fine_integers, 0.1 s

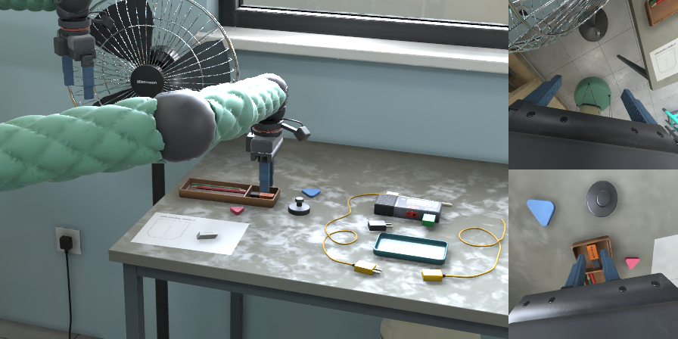R 945 -142 42, 0 -1 -100, -72 -69 0, 28. L 627 139 239, 0 0 -100, 0 -100 0, 110. Camera -4 -1600 776, 49 79 -37, 85 -53 1
94530,-14211,4185,28872,-12283,63,2796,62651,13922,23947,-31403,-18,40,11000

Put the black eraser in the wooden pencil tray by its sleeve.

94522,-14175,7655,28870,-12287,61,2796,62671,13928,23937,-31399,-21,23,11000
